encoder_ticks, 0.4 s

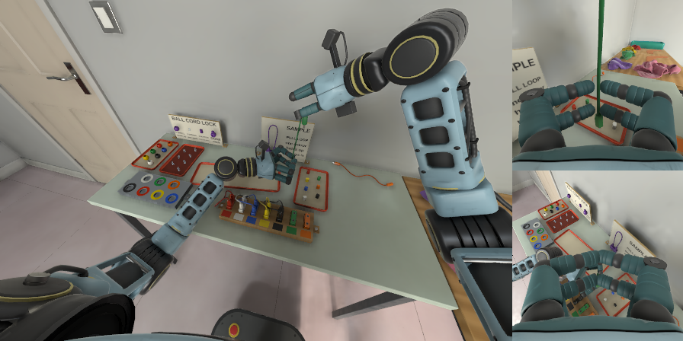R joints 72 17 -34 101 61 -90 102, 542 7 332, 51 60 -61, 76 -64 0, 0, tips 19 -3 109, 19 6 111, -19 5 110, -19 -6 110. L joints 22 16 -23 100 88 -47 34, 545 -19 148, 39 -92 -4, -92 -39 0, 5, tips 19 10 109, 19 -11 109, -19 -11 109, -19 11 109. Torso joints 589. Base. Camera 131 18 513, 69 16 -71, 22 -97 0
2863,2237,1658,3199,2744,1020,3205,0,19,-3,109,19,6,111,-19,5,110,-19,-6,110,2298,2235,1790,3182,3050,1515,2439,5,19,10,109,19,-11,109,-19,-11,109,-19,11,109,589,0,0,2048

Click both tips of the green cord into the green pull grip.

2863,2237,1658,3200,2744,1020,3205,0,19,11,96,19,-16,88,-19,-15,89,-19,15,89,2298,2235,1790,3182,3050,1516,2439,0,19,4,109,19,-6,109,-19,-3,109,-19,3,109,589,0,0,2048
